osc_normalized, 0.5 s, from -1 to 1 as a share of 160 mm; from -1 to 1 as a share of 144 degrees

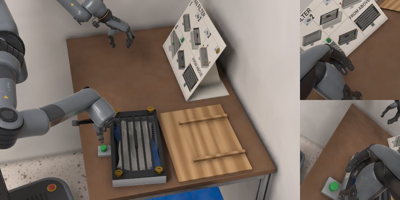R 314 -302 113, -1 0 -100, 36 93 0, 37, tips 16 19 124, 26 73 125, 6 71 124, -13 42 60. L 574 131 155, -1 2 -100, -95 33 2, 46, tips 17 -16 124, 26 -78 125, 6 -78 125, -15 -78 121. Base. Camera -23 -1448 1307, 32 68 -66, 90 -43 -1

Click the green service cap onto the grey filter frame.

[-0.090, -0.309, 0.353, 0.000, -0.003, -0.081, 0.06, -0.001, 0.014, 0.000, 0.000, 0.000, 0.000, 0.000, 0.000, 0.000, 0.002, -0.015, 0.026, 0.000, 0.000, 0.000, 0.000, 0.000, 0.000, 0.05, 0.000, 0.000, 0.000, 0.000, 0.000, 0.000, 0.000, 0.000, 0.000, 0.000, 0.000, 0.000, 0.000, 0.000, 0.000]
